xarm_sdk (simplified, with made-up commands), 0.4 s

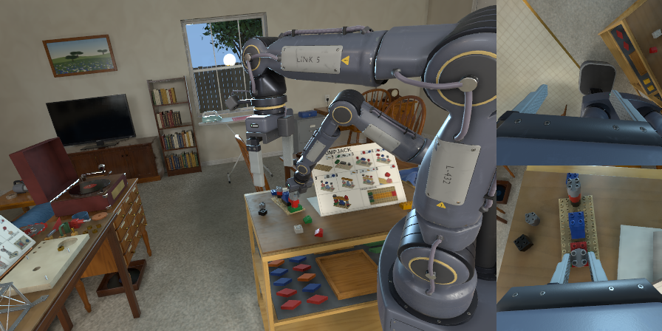R 610 -289 95, 43 -29 -86, -56 -83 0, 30. L 352 273 462, 0 0 -100, 0 -100 0, 110. Base. Camera 68 721 661, 59 -74 -33, -80 -59 -11
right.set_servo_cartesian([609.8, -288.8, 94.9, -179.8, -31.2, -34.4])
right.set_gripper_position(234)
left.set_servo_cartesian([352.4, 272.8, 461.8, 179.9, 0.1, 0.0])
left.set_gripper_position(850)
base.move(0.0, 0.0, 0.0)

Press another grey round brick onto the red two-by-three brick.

right.set_servo_cartesian([610.3, -287.7, 94.9, -179.8, -31.0, -34.3])
right.set_gripper_position(395)
left.set_servo_cartesian([352.7, 272.5, 462.4, 179.9, 0.1, 0.0])
base.move(0.0, -0.1, 0.0)
